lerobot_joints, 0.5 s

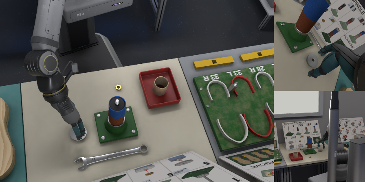R joints 23 50 -9 66 43 41 -62, 617 -220 47, 0 0 -100, 99 12 0, 66, tips 12 0 104, 18 78 105, 3 78 105. Torso joints 522. Camera 941 -248 824, -39 27 -88, 43 90 9
{"j1.pos": 23.0, "j2.pos": 49.9, "j3.pos": -9.1, "j4.pos": 65.7, "j5.pos": 43.2, "j6.pos": 40.7, "j7.pos": -61.7, "grip.pos": 82, "thumb_x.pos": 12.4, "thumb_y.pos": -0.3, "thumb_z.pos": 104.3, "index_x.pos": 17.8, "index_y.pos": 78.5, "index_z.pos": 105.4, "middle_x.pos": 3.3, "middle_y.pos": 78.2, "middle_z.pos": 105.4, "t1.pos": 522.1}

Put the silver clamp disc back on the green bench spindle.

{"j1.pos": 22.4, "j2.pos": 54.2, "j3.pos": -9.1, "j4.pos": 61.3, "j5.pos": 43.1, "j6.pos": 40.2, "j7.pos": -60.4, "grip.pos": 74, "thumb_x.pos": 12.5, "thumb_y.pos": 3.3, "thumb_z.pos": 104.3, "index_x.pos": 17.8, "index_y.pos": 76.3, "index_z.pos": 105.4, "middle_x.pos": 3.3, "middle_y.pos": 76.2, "middle_z.pos": 105.4, "t1.pos": 522.1}
